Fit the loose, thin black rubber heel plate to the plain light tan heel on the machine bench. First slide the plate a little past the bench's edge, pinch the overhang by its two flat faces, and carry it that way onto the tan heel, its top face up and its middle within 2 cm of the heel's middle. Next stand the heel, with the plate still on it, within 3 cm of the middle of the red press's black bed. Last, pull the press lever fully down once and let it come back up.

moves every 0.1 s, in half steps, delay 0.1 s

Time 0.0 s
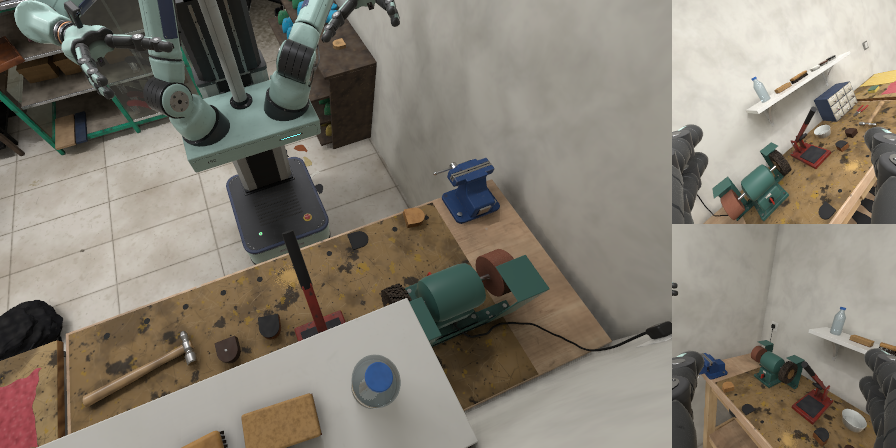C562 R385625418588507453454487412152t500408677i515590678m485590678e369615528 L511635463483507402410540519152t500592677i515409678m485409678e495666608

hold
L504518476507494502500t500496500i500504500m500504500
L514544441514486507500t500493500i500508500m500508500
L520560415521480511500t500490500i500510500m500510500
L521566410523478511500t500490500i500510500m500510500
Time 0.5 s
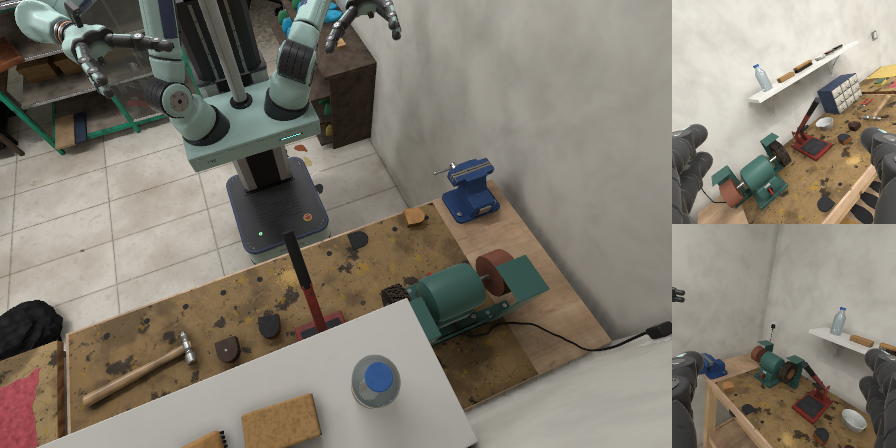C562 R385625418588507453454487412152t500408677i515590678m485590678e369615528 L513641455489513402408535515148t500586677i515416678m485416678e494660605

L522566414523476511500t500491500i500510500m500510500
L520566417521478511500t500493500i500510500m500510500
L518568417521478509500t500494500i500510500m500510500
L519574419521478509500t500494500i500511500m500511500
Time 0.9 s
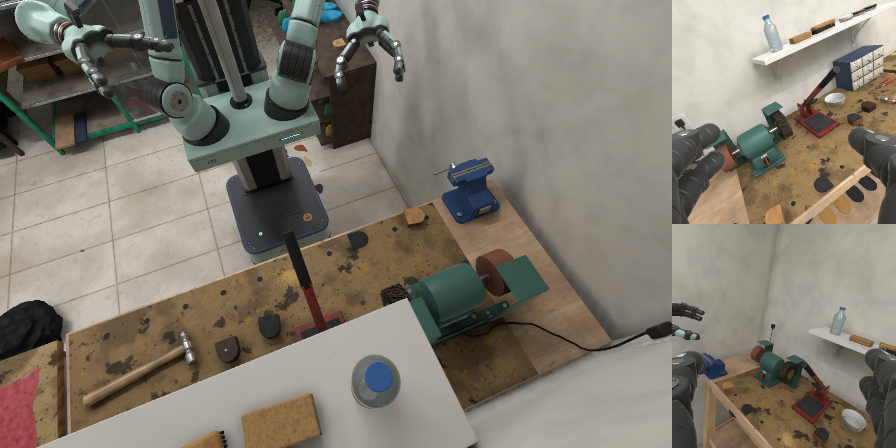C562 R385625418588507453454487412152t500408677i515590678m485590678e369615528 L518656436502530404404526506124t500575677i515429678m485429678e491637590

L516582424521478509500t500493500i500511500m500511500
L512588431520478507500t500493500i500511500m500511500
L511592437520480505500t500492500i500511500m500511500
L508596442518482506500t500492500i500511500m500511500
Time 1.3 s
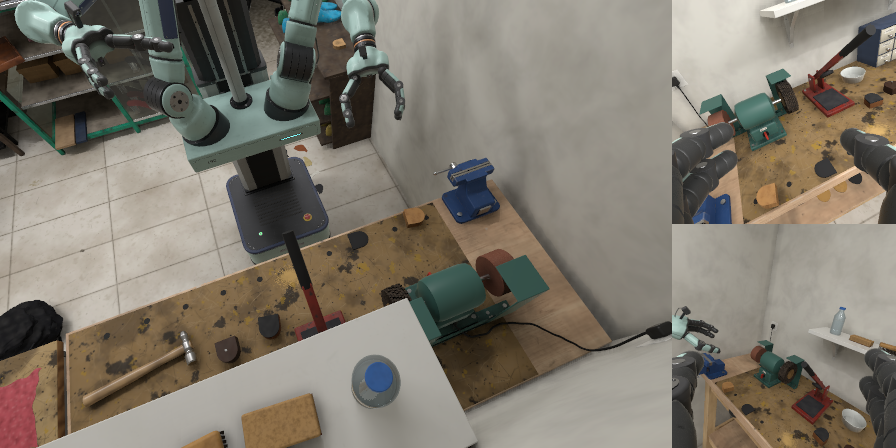C562 R385625418588507452454487412152t500408677i515590678m485590678e369615528 L522674421514545412402520495102t500567677i515442678m485442678e489619567

L505600447517482504500t500491500i500511500m500511500
L503604454516484504500t500491500i500512500m500512500
L501612456516484504500t500491500i500512500m500512500
L500614461515486502500t500491500i500512500m500512500
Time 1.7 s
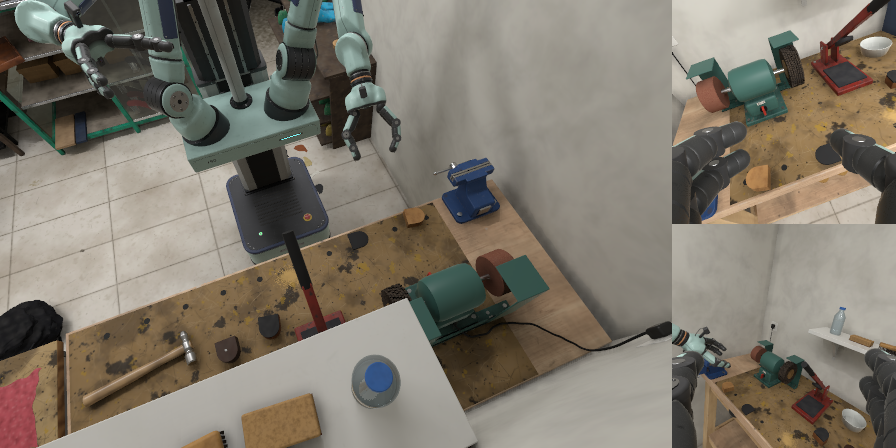C562 R385625418588507452454487412152t500408677i515590678m485590678e369615528 L523696410522556420403517485078t500556677i515456678m485456678e490609542

L500610469515486500500t500491500i500512500m500512500
L497608472515486500500t500490500i500512500m500512500
L494608468515486502500t500489500i500512500m500512500e536522382
L495608462515488502500t500489500i500506500m500506500
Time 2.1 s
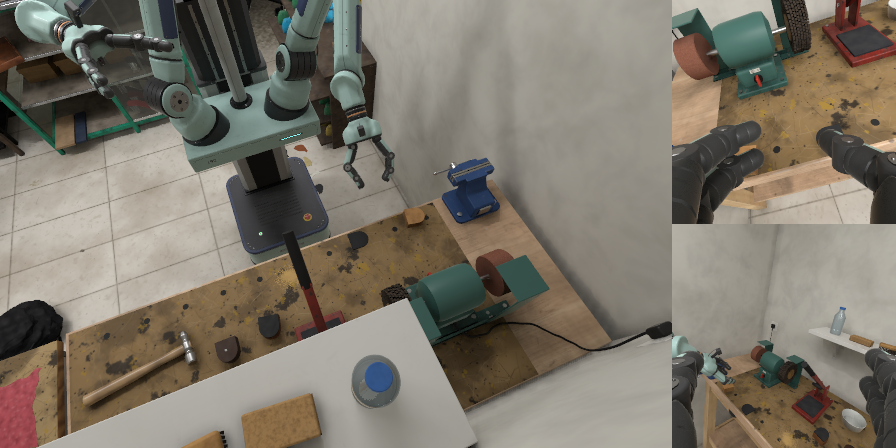C562 R385625418588507453454487412152t500408677i515590678m485590678e369615528 L523720404528565429404517477052t500544677i515470678m485470678e499611518

L492600451513488501500t500489500i500505500m500505500
L487590439511488501500t500489500
L479574423511492501500
L475556407508494500500t500494500
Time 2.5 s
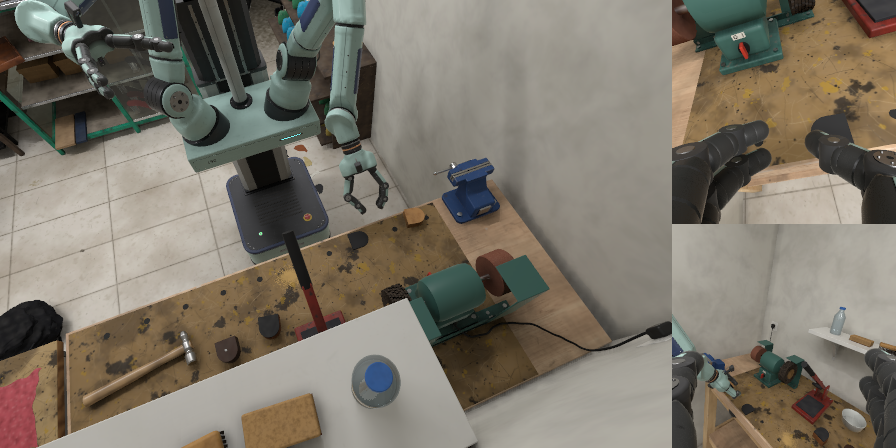C562 R385625418588507453454487412152t500408677i515590678m485590678e369615528 L521741392533571438406518471032t500531677i515476678m485476678e504618491

L470542398506494500500t500497499i500502499m500502499
L468536395506494500500t500495498i500504499m500504499
L473526418t500497500i500500499m500500499
L485510458i500499500m500499500
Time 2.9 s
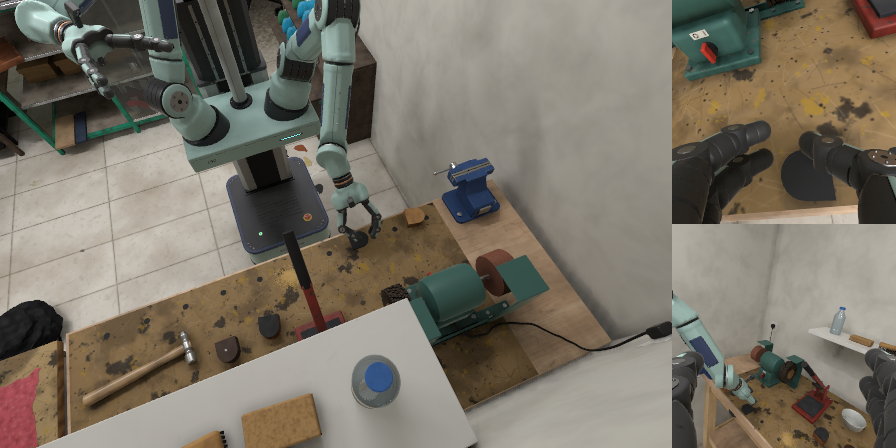C562 R385625418588507452454487412152t500408677i515590678m485590678e369615528 L515751371535575444407519468024t500525676i515479678m485479678e497627467

hold
hold
hold
hold
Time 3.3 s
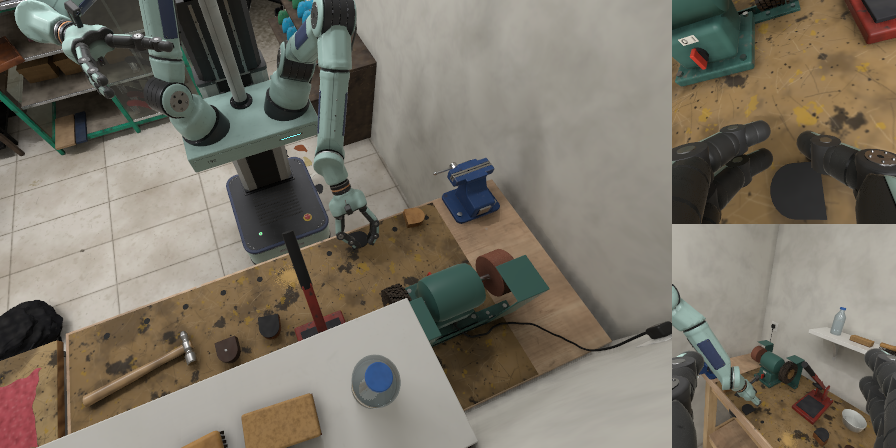C562 R385625418588507453454487412152t500408677i515590678m485590678e369615528 L514751368535575443407520468024t500524677i515478678m485478678e495629462

L510524498500498500500
L517544496
L513548495500500500500
L506536499
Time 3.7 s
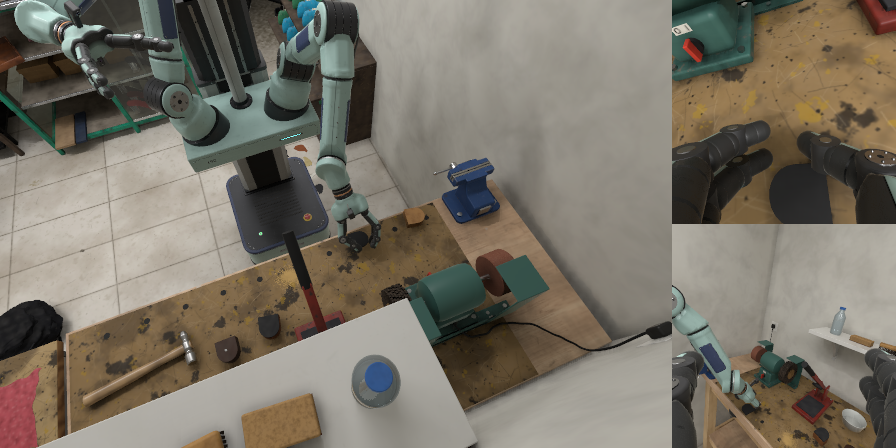C562 R385625418588507453454487412152t500408677i515590678m485590678e369615528 L516757368536575444407520467024t500524677i515478678m485478678e497633460

L494524510
L486514520
L478506534500502500500
L471504549500504500500
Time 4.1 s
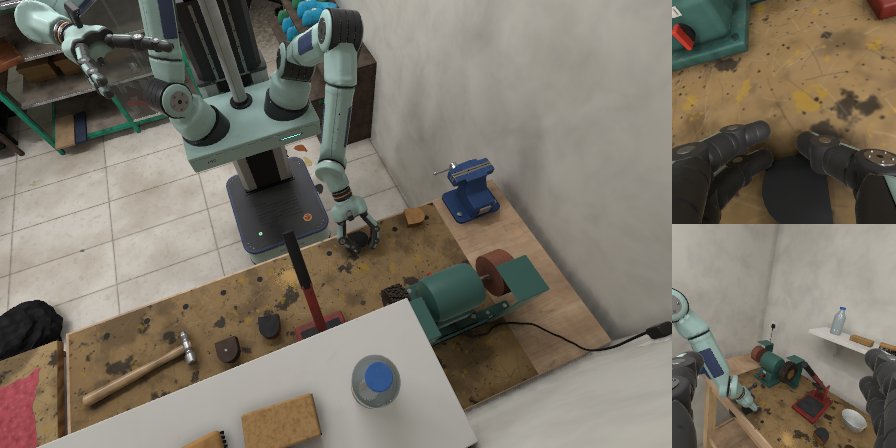C562 R385625418588507453454487412152t500408677i515590678m485590678e369615528 L515761370535574443407520468023t500523677i515478678m485477678e499636457

L478504536t500502500
Lt500502500
Lt500502500
Lt500503500
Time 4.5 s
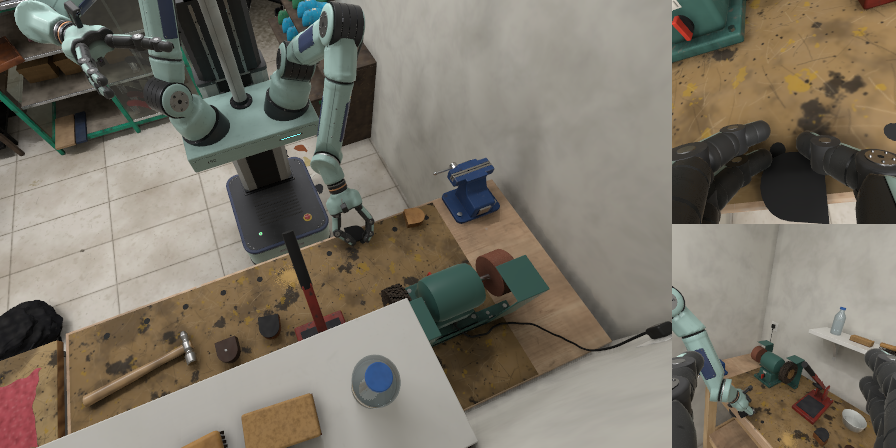C562 R385625418588507453454487412152t500408677i515590678m485590678e369615528 L511761376535574442407520469023t500523676i515478678m485477678e500634460

hold
Lt500503501
hold
L499504502t500500501i500501500m500501500
L494502510t500497499i500503499m500503499
L488498519502500500500
L489480515505504488500i500502500
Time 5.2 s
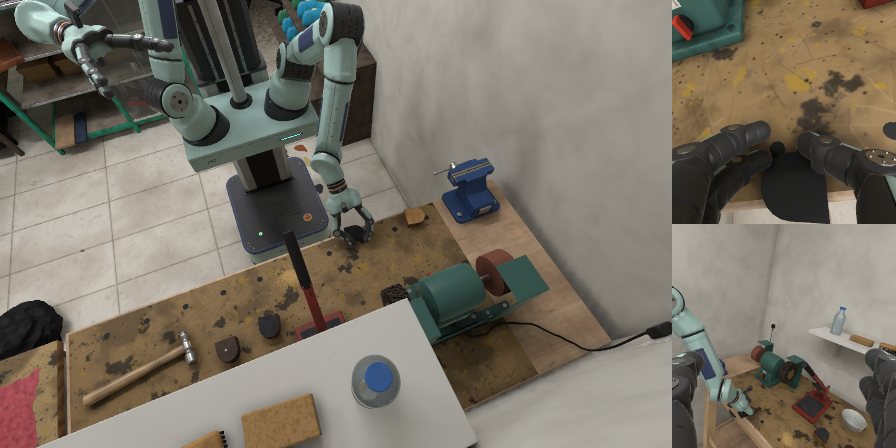C562 R385625418588507453454487412152t500408677i515590678m485590678e369615528 L511761376535574443407520469023t500523676i515478678m485477678e500634460

L493462506506510474500t500500501m500501500
L488468509508512467500t500503501i500497501m500498501
L479488524510512467500t500503501
L473500532508512465500
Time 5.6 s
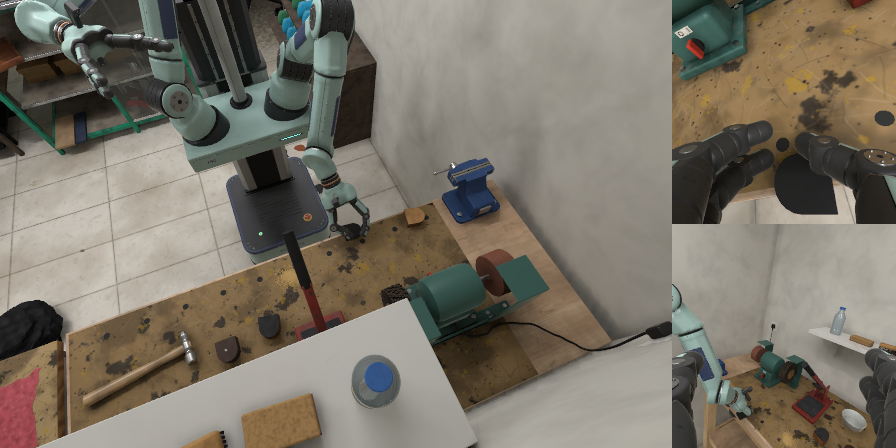C562 R385625418588507453454487412152t500408677i515590678m485590678e369615528 L509756379542571443409535476020t500522676i515480678m485479677e493630461

L470504536508512465500
L467504535508512465500
L467506535510510465500e441514463
L469506534510510465500
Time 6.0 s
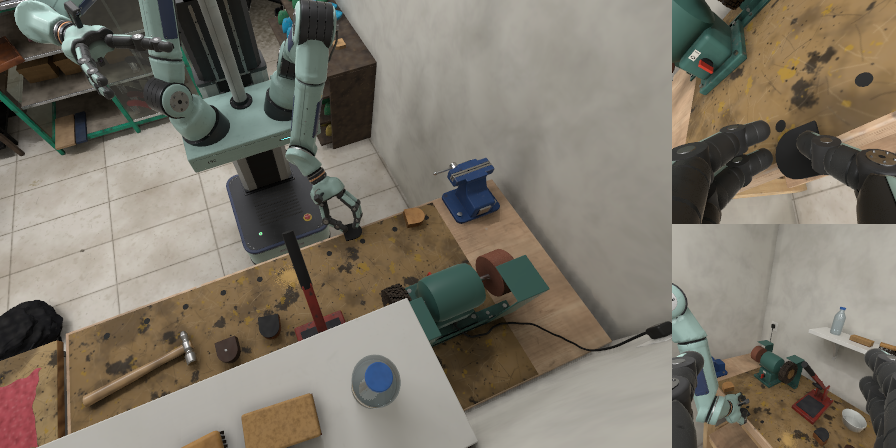C562 R385625418588507453454487412152t500408677i515590678m485590678e369615528 L503756387553562443419557487024t500524676i515477678m485477678e482630455

L469506534508512465500
L473508532508512465500
L480510526508512467500
L486514518508514467500
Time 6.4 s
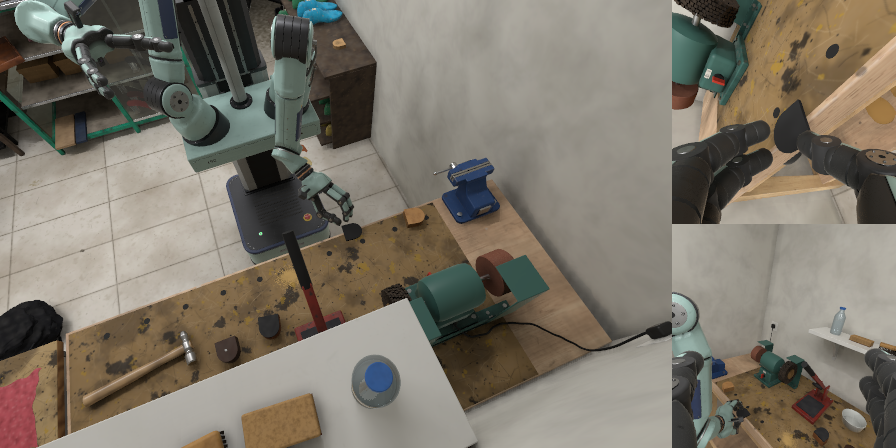C562 R385625418588507453454487412152t500408677i515590678m485590678e369615528 L497757394563551441436577498024t500524676i515477678m485477678e468635447

L491520513508514467500
L493524506506514468500
L498524500506514468500
L504526499508516467500
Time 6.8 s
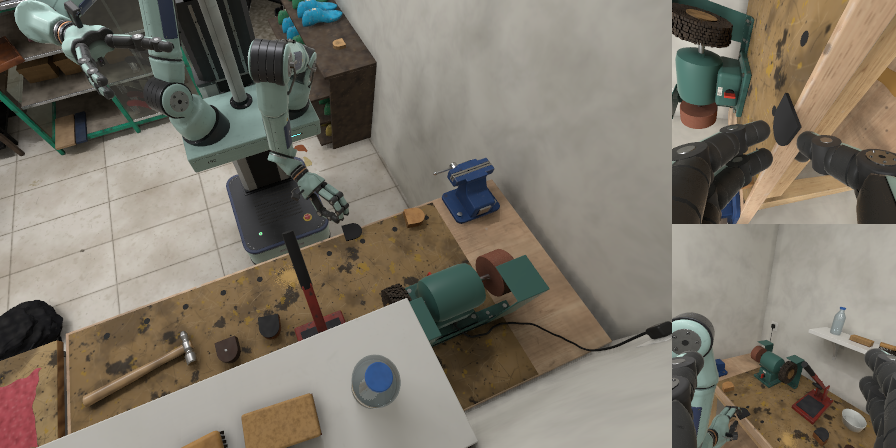C562 R385625418588507453454487412152t500408677i515590678m485590678e369615528 L494761397567539437456590509024t500524676i515477678m485477678e454645439

L505526497508516467500e456568466
L514520488506512476500
L523512478502508485500
L528506472
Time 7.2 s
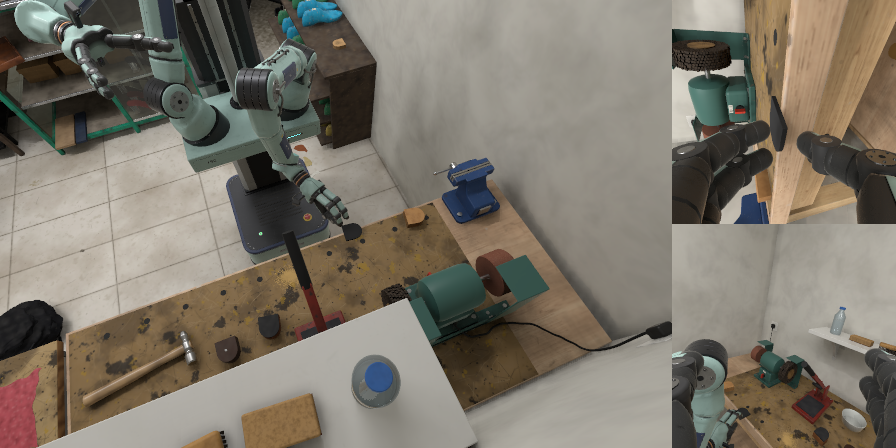C562 R385625418588507453454487412152t500408677i515590678m485590678e369616528 L496765395567528431479596518024t500524676i515477678m485477678e445658432

L526502473
L518498481500500500500
hold
hold
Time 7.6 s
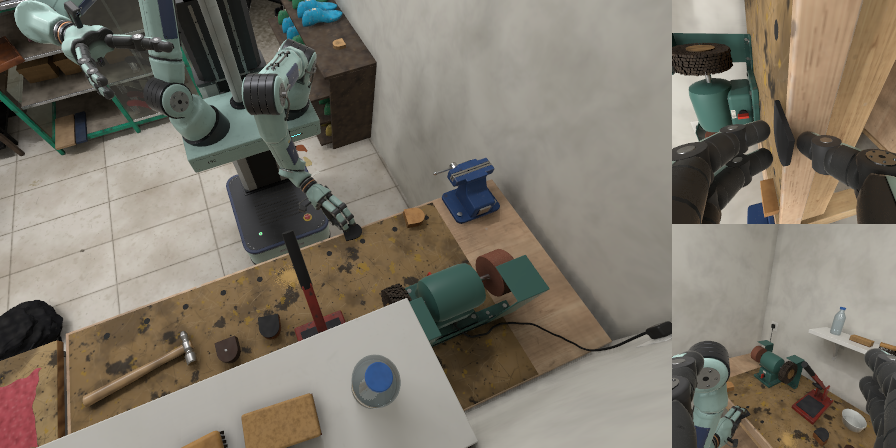C562 R385625418588507453454487412152t500408677i515590678m485590678e369615528 L501766390567526430482597518024t500524676i515477678m485477678e449660431

hold
Lt500498500i500503500m500503500
Lt500496500i500505500m500504500
Lt500496500m500505500
Lt500496500i500505500m500505500
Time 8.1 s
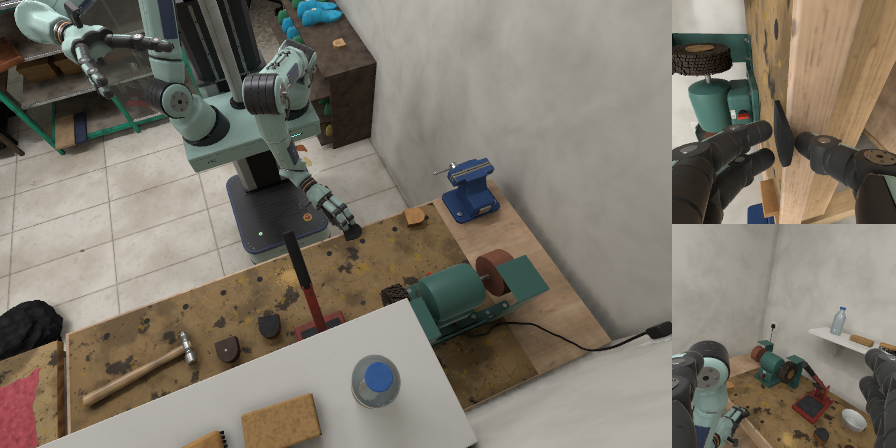C562 R385625418588507453454487412152t500408677i515590678m485590678e369615528 L501766390567526430482597518019t500522676i515480678m485480678e449660431

Lt500496500i500505500m500505500
Lt500496500i500505500m500505500
Lt500496500i500505500m500505500
Lt500496500i500505500m500505500
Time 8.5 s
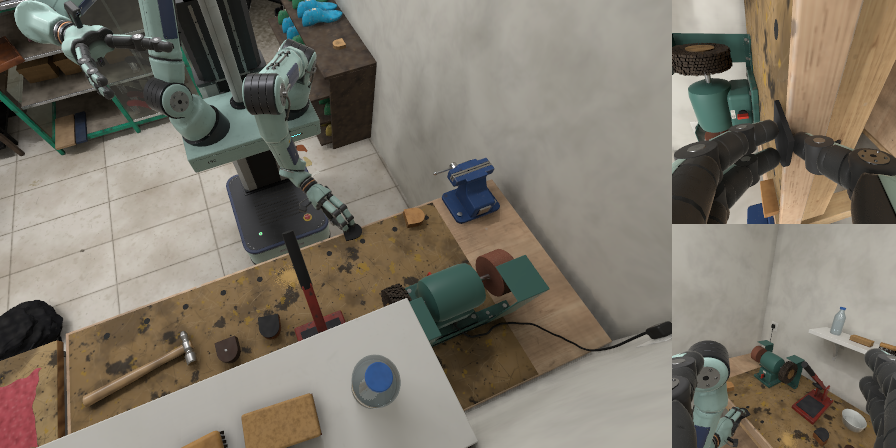C562 R385625418588507453454487412152t500408677i515590678m485590678e369615528 L501766390567526430482597519009t500517676i515486678m485486678e449660431

L500500500t500496500i500505500m500505500
Lt500501500i500505500m500505500
Lt500496499i500502499m500502499
Lt500491496i500505497m500505497
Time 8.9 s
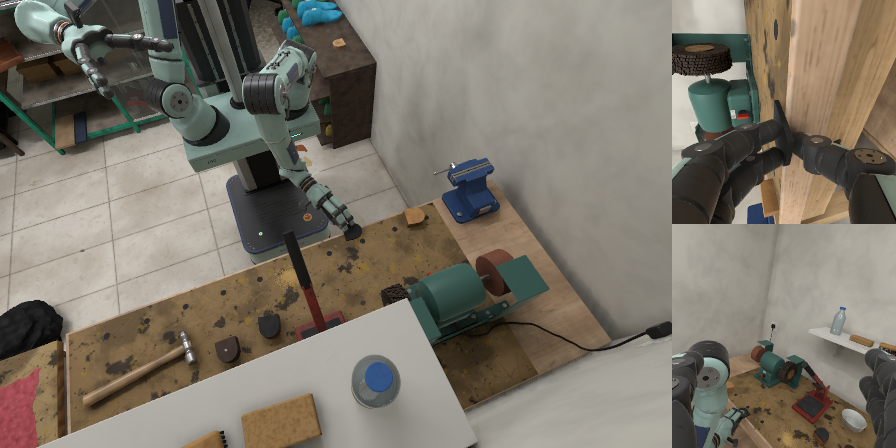C562 R385625418588507453454487412152t500408677i515590678m485590678e369615528 L501766390567526430482597519005t500517677i515490679m485490679e449660431

Lt500490496
hold
L502492500i500506498m500506498
L502474501502500500500
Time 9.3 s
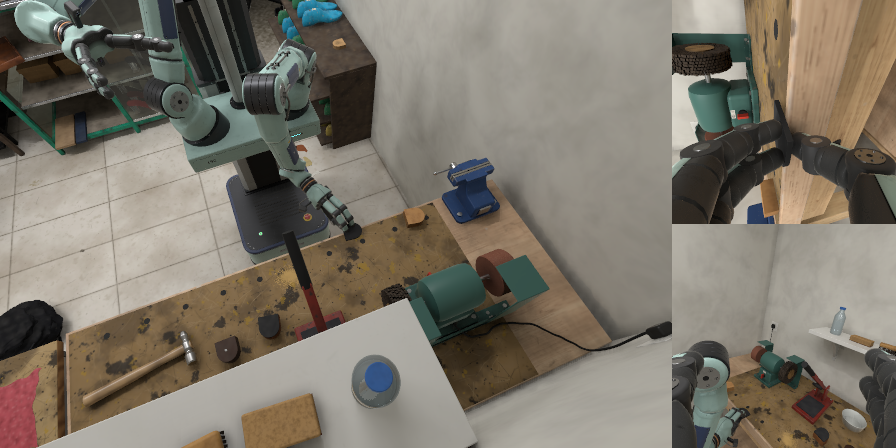C562 R385625418588507453454487412152t500408677i515590678m485590678e369615528 L501766390567526430482597519003t500515676i515490678m485489678e449660431

L503450503502498501500t500491497
L503428503503498505500t500493498
L518422506506498507500i500507497m500507497e557400562
L552436510508496508500e584410565
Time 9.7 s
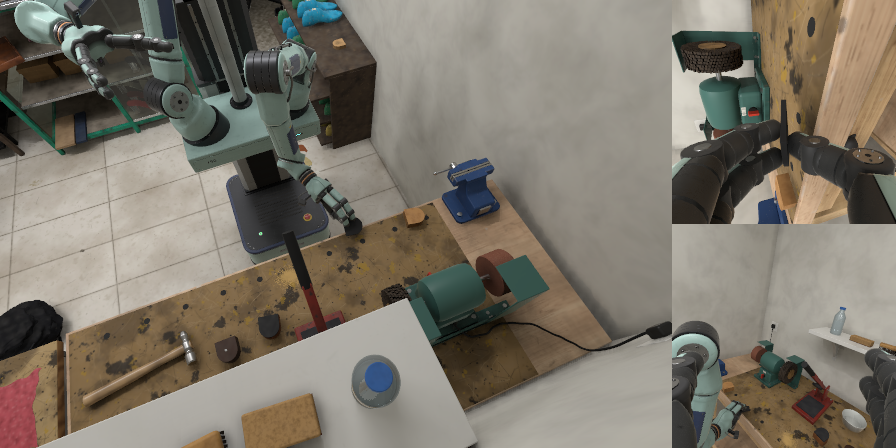C562 R385625418588507453454487412152t500408677i515590678m485590678e369615528 L502754391567529431480596521001t500513676i515489678m485489678e453648437

L583458512511496510500
L602478514511496510500
L605488515509496510500
L601494516508496508500t500492497i500508497m500508497
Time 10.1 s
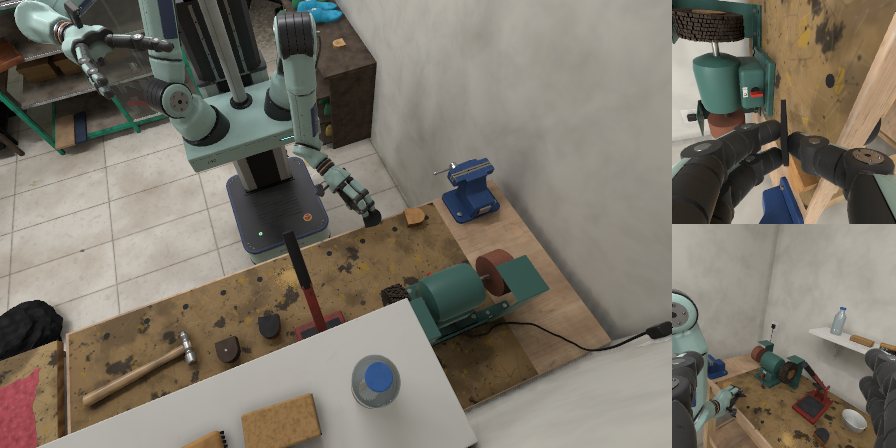C562 R385625418588507453454487412152t500408677i515590678m485590678e368615528 L520746393567538436472592527001t500513676i515489678m485489678e472633450

L593498516506498507500t500491496i500509496m500509496
L581504517503500505500i500510496m500510496
L572508517503500503500
L568508516t500493497i500508496m500508496
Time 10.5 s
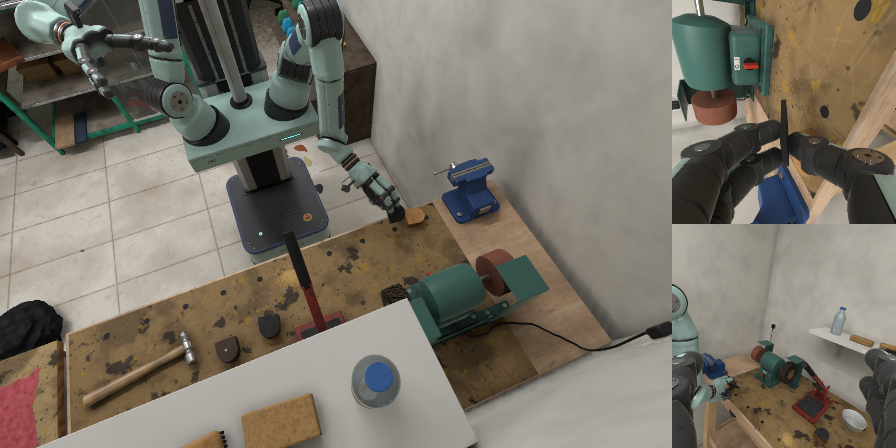C562 R385625418588507453454487412152t500408677i515590678m485590678e368615528 L539747397566544439468590530001t500513676i515490678m485490678e487630458

L564510515502498501500t500494498i500507497m500507497
L558514517
L546516509t500494498
L526522504
